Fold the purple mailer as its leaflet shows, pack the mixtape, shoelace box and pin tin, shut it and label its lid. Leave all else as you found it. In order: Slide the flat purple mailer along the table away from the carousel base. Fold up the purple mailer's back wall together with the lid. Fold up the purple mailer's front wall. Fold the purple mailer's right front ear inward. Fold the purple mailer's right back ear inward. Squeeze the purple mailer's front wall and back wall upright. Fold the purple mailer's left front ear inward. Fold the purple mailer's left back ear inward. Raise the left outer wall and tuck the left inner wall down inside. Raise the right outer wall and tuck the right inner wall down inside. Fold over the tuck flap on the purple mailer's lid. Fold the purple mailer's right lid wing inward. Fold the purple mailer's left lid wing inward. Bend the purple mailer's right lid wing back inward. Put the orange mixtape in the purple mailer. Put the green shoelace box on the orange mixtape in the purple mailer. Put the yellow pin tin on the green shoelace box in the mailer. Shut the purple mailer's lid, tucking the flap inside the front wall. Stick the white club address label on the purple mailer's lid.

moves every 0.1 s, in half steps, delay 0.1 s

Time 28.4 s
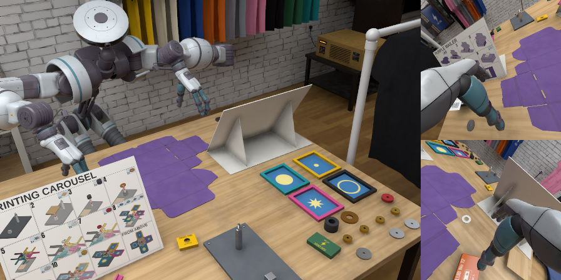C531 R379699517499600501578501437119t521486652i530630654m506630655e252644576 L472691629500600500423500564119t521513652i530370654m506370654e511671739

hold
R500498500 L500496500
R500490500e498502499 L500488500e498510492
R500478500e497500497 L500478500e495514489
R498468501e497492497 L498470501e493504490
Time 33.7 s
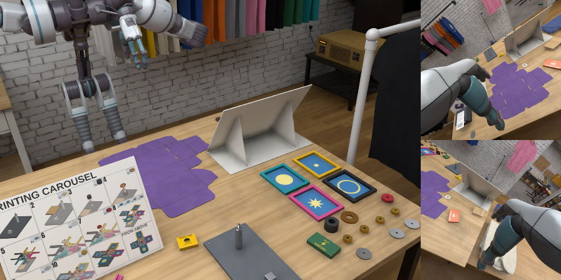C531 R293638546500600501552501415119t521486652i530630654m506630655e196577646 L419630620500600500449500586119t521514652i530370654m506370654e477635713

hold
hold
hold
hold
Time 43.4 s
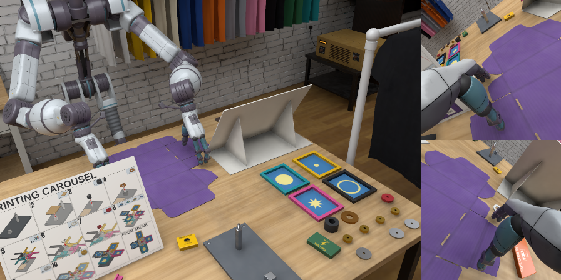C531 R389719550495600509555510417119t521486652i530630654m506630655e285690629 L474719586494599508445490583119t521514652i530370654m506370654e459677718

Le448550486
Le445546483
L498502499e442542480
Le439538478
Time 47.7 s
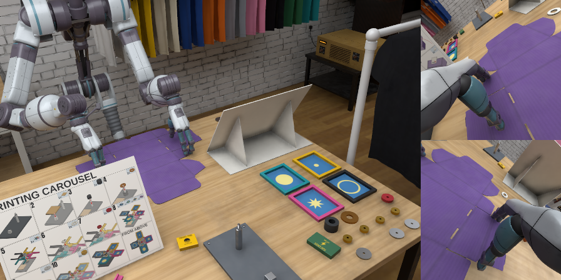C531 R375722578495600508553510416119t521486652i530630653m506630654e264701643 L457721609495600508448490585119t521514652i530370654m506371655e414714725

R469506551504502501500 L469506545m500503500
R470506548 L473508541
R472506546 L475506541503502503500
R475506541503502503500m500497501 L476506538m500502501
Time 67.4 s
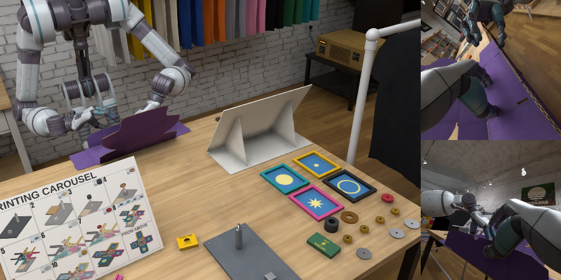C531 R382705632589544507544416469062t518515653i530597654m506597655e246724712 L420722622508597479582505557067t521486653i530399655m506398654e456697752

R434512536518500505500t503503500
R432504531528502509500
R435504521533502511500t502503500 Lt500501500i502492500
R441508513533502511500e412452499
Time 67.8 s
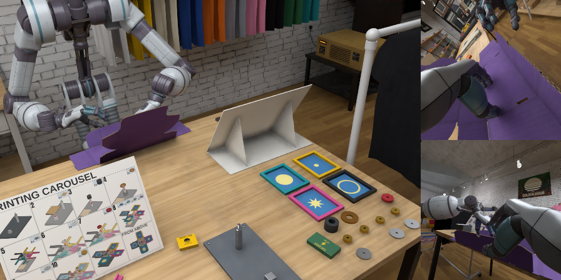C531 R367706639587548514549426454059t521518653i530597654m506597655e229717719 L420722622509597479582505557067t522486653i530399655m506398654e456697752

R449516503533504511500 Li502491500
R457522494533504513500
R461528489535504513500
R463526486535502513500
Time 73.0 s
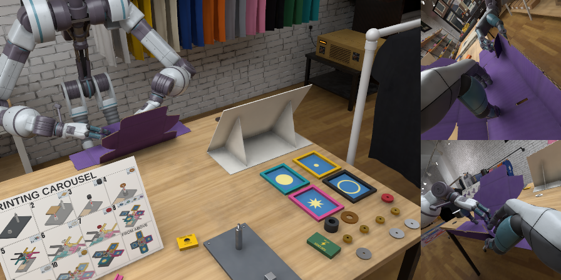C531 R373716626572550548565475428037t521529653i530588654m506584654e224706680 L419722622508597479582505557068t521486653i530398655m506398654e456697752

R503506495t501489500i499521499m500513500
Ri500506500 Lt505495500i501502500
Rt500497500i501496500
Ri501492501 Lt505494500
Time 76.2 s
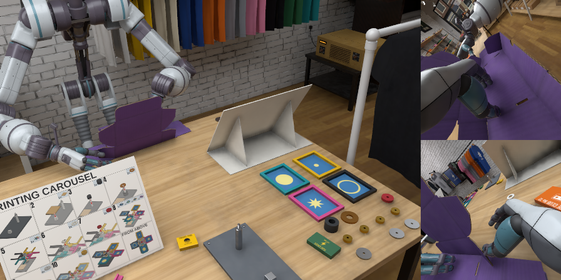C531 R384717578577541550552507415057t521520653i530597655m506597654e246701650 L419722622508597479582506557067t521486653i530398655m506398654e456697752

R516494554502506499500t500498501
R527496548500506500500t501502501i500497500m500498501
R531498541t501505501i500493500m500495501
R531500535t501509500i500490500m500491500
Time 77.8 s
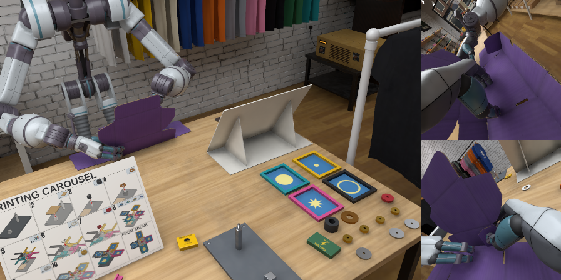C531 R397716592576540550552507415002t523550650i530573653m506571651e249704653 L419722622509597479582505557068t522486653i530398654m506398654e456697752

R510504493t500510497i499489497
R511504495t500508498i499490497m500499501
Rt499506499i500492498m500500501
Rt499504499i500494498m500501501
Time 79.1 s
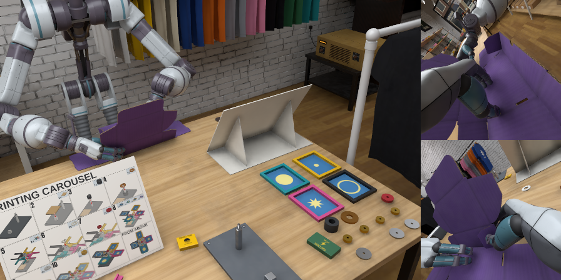C531 R396716590576540550553507415007t522546651i529575654m506572652e249704652 L419722622509597479582505558067t521486653i530398655m506398654e456697752

R460504472t500497500i500504500m500505500
R451504469t499489501i500509500m500510501
R446506474500496500500t499484502i500514500m500513502
R446510493498486501500t499483502i500513501m500514502
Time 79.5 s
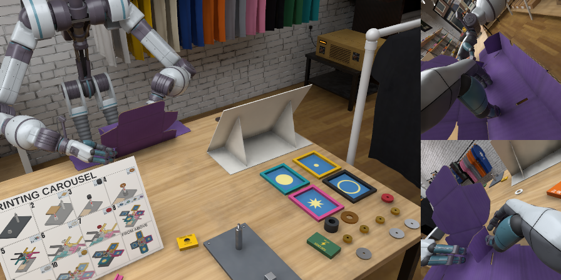C531 R387716585576540551553506415022t522539651i529582654m506580653e243701652 L419722622509597479582505558067t522486653i530398655m506398654e456697752

R450512515494476500500t500485502i500511501m500513501
R456516534490468501500t500488501i500508501m500511501 Li502507500
R465516535492470500500i500504500
R481510520496482499500m500503500
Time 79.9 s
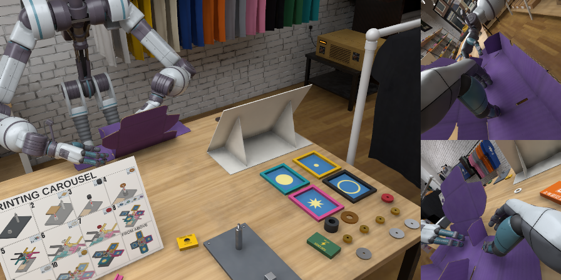C531 R376718590566544561567502426055t521521653i529596655m506596655e239700654 L419722622509597479582505558067t522486653i530398655m506398654e456697752

R495506506
hold
Lt503491499i501508500
Rt500499500i500502500
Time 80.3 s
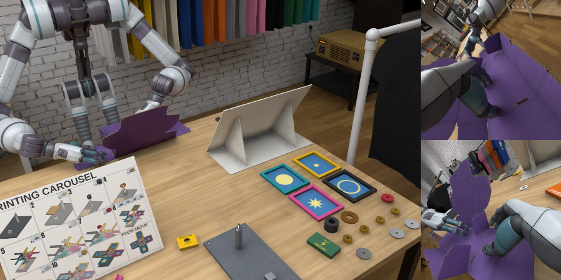C531 R374719592563544564571501429058t521519653i529597655m506597655e239700654 L419722622509597479582505558067t522486653i530398655m506398654e456697752

Rt500487501i500516498m500508499
Rt500465497i500539491m500524497
Rt500449485i500547484m500545488
Rt500453479i500541481m500551480
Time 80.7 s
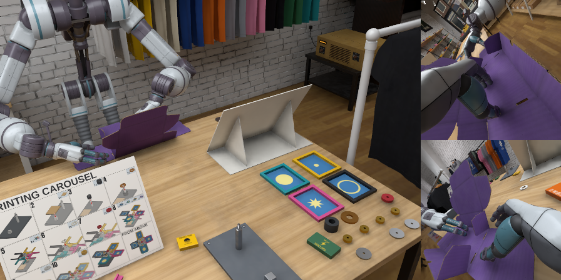C531 R374719592563544564571501429119t521486651i529633647m506622651e239700654 L419722622508597479582506558068t522486653i530398655m506398654e456697752

Rt500470480m500534483 Lt502491500
Ri500514490
Rt500496495m500507494
Rt500498497 Lt502490500
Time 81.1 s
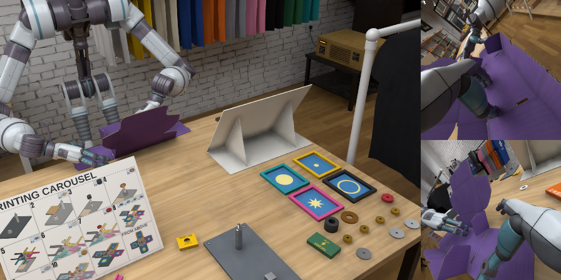C531 R374719592563544564571501429119t521456631i530659631m506657634e239700654 L419722622508597479582506558067t521486653i530398655m506398654e456697752

hold
R506504498500498500500t500503502i500498503m500498504
R511506501500494500500t501506505i500494506m500493507
R518506503500492500500t500509509i500491509m500490509
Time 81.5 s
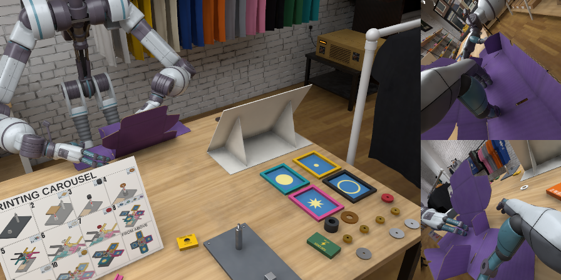C531 R375719592562544565572500431119t521458632i529657633m506657635e240701653 L419722622508597479581505558067t521486653i530398655m506398654e456697752

R520508504499492502500t500511510i500489510m500494505
R521508506499492502500t500504505i500494505m500495505
R521506506498492501500t500502502i500495504m500496504
R519506509500492500500
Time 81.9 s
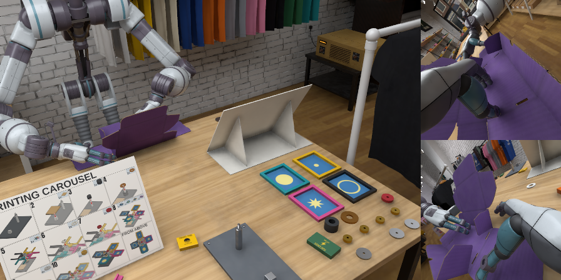C531 R379720594558545568576500435119t521466641i529648642m506649642e245701651 L419722622508597479582505558067t521486653i530398655m506398654e456697752

R519508509500492500500t500502500
R515506514498494501500t500502500
R504506526494500500500t500499499i500499500m500499500e480500510 Li502509500
R496506537491508498500t500501500i501500499
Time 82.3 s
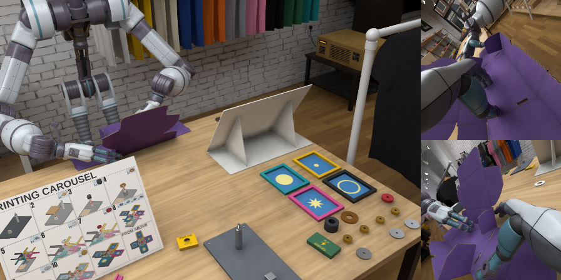C531 R381721598555547569578499438119t522469642i529646643m506647644e245701651 L419722622508597479582505558067t521486653i530398655m506398654e456697752

R493508540491516497500t500500501
R497512540490522495500t500501501
R506514534489528493500i500499501m500501500
R512510526495530491500i500498502 Lt502489500
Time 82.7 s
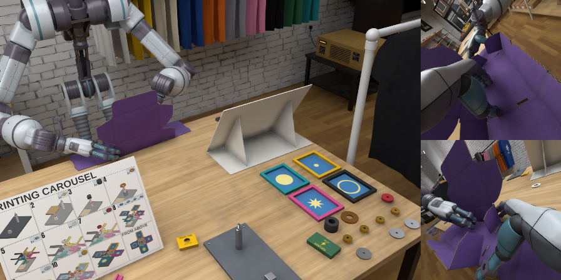C531 R381722606567550555567491427119t521469642i530648641m506646644e235704662 L419722622508597479581506558067t521486653i530398655m506398654e456697752

R514502519504526493500
R514494513515518494500i500496502
R510490505527508492500i500496502
R506488500534500488500
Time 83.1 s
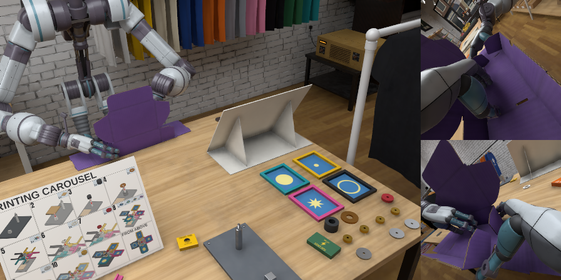C531 R383721609577541549556495417119t520469642i529647642m506647644e233707669 L419722622509597479581505558067t521486653i530398655m506398654e456697752

R505488496535498483500t502501500i501497502
R503492497532500482500
R501494496532502480500t502501500
R501494498532500480500t502501500i501499500
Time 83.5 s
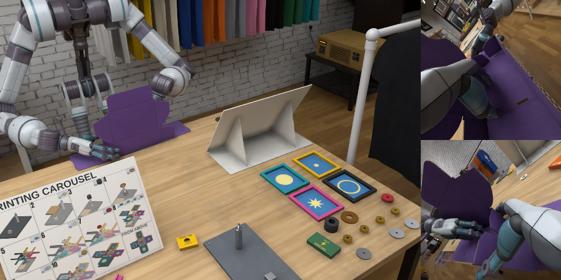C531 R383717609581517557556508418119t521469642i530645644m506647644e238711673 L419722622509597479581505558067t522486653i530398655m506398654e456697752

R503496495532500480500 Li501509499
R503500497528502483500m500499500
R501510498520502490500t502500500
R502518499511500495500i500501500
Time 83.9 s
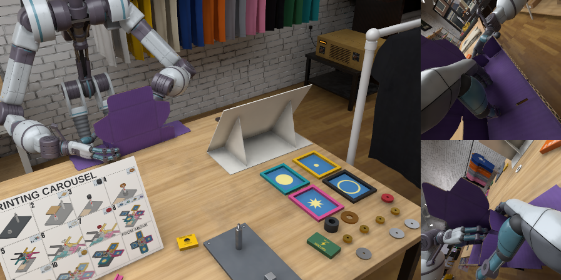C531 R383715609582497557557517420119t521470642i531645643m506648643e242715678 L419722622509597479581505558067t521486653i530398654m506398654e456697752

R502530499m500498501 Li501509500
R502536499505500494500t502499500
Rt501499500m499497501
Ri499500500
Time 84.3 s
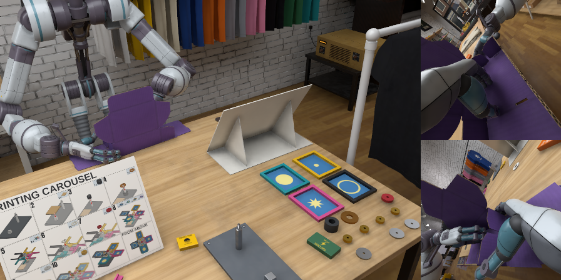C531 R384717609582502558556520420119t524469642i531646643m508648643e240713675 L420722622509597479581505558066t521485653i529398654m506398654e456697752

Rt499500500 Li502510500
R499520498m497496501 Lt503491499
R499518498t498500500m496496501 L502518501
R499514496509500483500 L506490505i502511500
R499512496512500484500t498501500 L514462513t502497500i501507500m500503500
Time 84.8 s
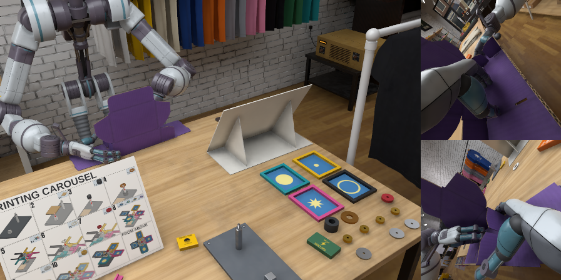C531 R384718609582503557556519419119t523469642i530647643m508648644e240713675 L420722623508597479581505558064t521483653i530399654m506398654e457697753

Rm495496501 L529442527t500498500i499500500m500501500
L545446545t499502500m500504500
Rm495496501 L555460559t499502500i499498500
L553472559501494502500
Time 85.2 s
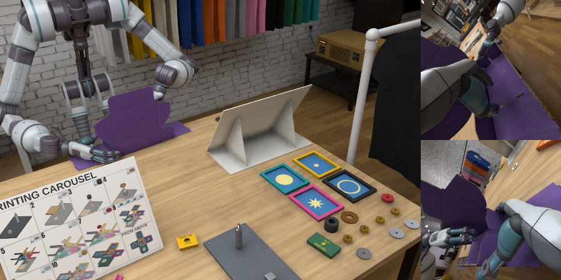C531 R384717609582500557556520419119t520470642i530646643m506647644e240714676 L427711630510597479582504557057t522480653i530404654m506401654e464691760

L538482549501480504500
L520490540501468504500
L510494535501462504500
Rt501499500 L508496533500462506500
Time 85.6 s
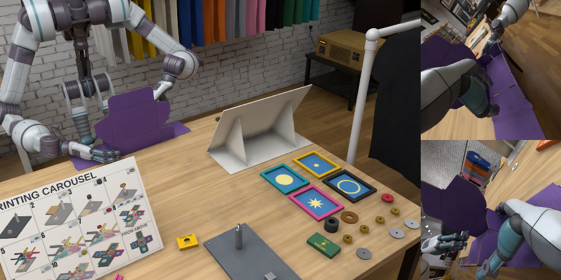C531 R384717609582500557556520419119t520470642i530646643m506647644e240714676 L434707641511598481571506570058t522481653i530403654m506403654e466690773

Rm496496500 L508496533498464507500
L508496533498464507500e483514555
Rt502500500 L508496535497464509500
L509496537495464512500
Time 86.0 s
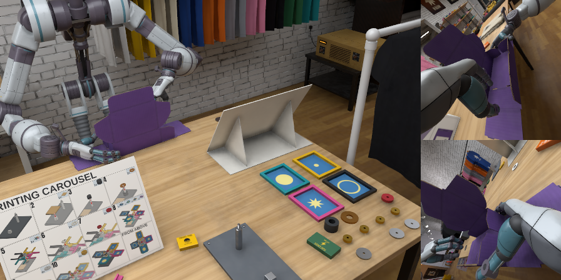C531 R384717609582500557556520419119t521469642i530646643m506647644e240714676 L436705649510598482548511587058t522481653i530403654m506403654e463692786

L509496539495464512500
R500516500 L509496539493466512500
Rm496495501 L508496541492468515500
L506496542492468517500
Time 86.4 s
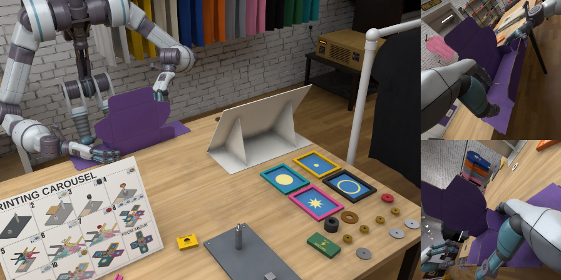C531 R384717609582500557556520419119t522469642i530646643m506647644e240714676 L438703658505598479523519596058t522481653i530403654m506403654e458694800

L501500539493470519500
L494506535492472521500e444528556
L482512532493476525500e434534553
Rt501500501 L476516530494478529500
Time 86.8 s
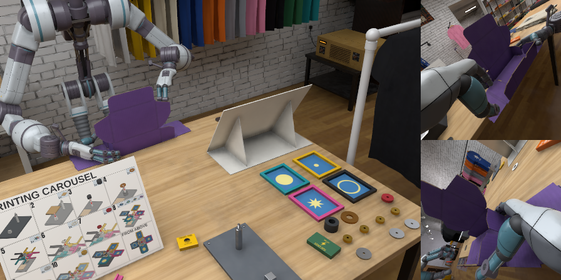C531 R384717609582500557556520419119t522469642i530646643m506647644e240714676 L437703666495596473498527596058t522481653i530403654m506403654e447700813

L475518528495478531500
L476518530495480531500
Rt500501500 L476518530495482533500
Rt499501500 L477518528495484533500
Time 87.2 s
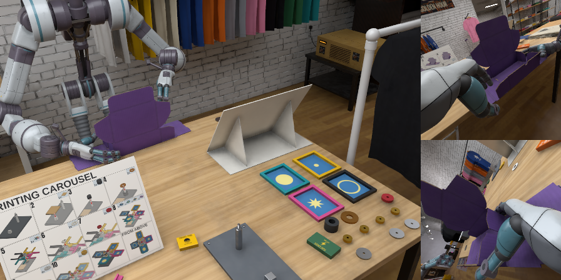C531 R384717609582500557556520419119t522469642i530646643m506647644e240714676 L431706673477591467477528593058t522481653i530403654m506403654e432705823

L476518526496486535500
Rt500501500 L477518519496486535500
L478520509496486535500
L477522499496486535500
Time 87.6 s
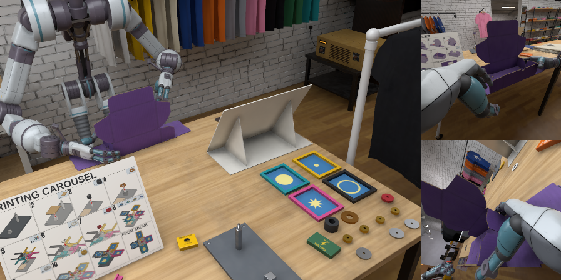C531 R384717609582500557556520419119t521469642i530646643m506647644e240714676 L425709678458582460460523589058t522481653i530403654m506403654e419708830

L477522492496486535500
L478522490494488535500
L478520490494488535500e439520499
L479522492494488535500e437520498
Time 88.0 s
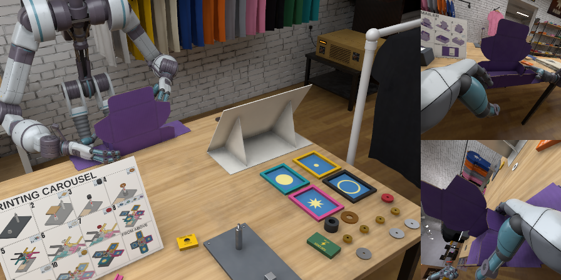C531 R384717609582500557556520419119t522470642i530646643m506647644e240714676 L420712677443567452447514583058t522481653i530403654m506403654e406712831

L478520490494488535500
Rm497494501 L483520492496490530500
L490510495
L497504497499498504500
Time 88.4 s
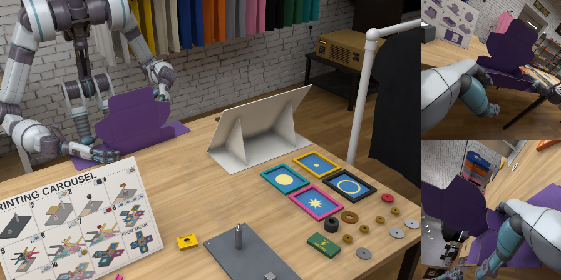C531 R384717609582500557556520419119t522470642i530646643m506647644e240714676 L415715675434551445439504579058t522481653i530403654m506403654e397715831

hold
hold
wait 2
L501502496
hold
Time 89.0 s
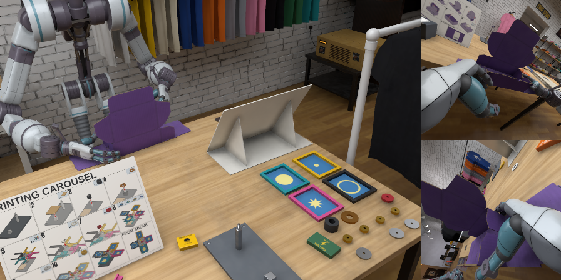C531 R384717609582500557556520419119t522470642i530646643m506647644e240714676 L415715675433550445438504578058t522481653i530403654m506403654e396715831

hold
hold
Rm496494501 L513504480502500501500
L527506463505498503500
L536506452
